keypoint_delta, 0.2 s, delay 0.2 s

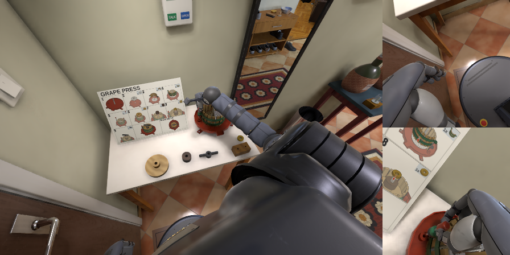R 30 606 584, -2 100 5, -26 -6 96, 3, tips 16 34 124, 17 59 125, 7 45 62, -10 43 56, -22 42 51. L -216 683 -58, 37 87 -32, 45 -47 -76, 96, tips 15 12 123, 21 -106 124, 4 -106 125, -13 -107 122, -28 -104 102. Base. Head -39 53. Camera 743, -2 80 60, 100 2 0

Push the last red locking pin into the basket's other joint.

R500514500499500504501501495t501515495i502485494m500500500r500500500l500500500 L500500500500500500499500500i500500500m500500500l500500500 B500500500
